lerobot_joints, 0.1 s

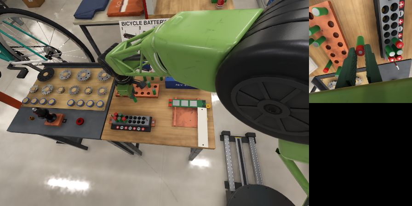R joints -6 45 79 0 55 -33, 982 99 131, 0 -1 -100, -64 77 -1, 17. Torso joints 560. Camera 595 225 727, 41 -25 -88, -69 -71 -12
{"j1.pos": -6.2, "j2.pos": 45.0, "j3.pos": 79.4, "j4.pos": -0.5, "j5.pos": 55.5, "j6.pos": -33.3, "grip.pos": 16, "t1.pos": 560.0}

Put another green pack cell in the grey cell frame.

{"j1.pos": -9.5, "j2.pos": 44.7, "j3.pos": 79.5, "j4.pos": -0.2, "j5.pos": 55.8, "j6.pos": -30.2, "grip.pos": 10, "t1.pos": 560.0}
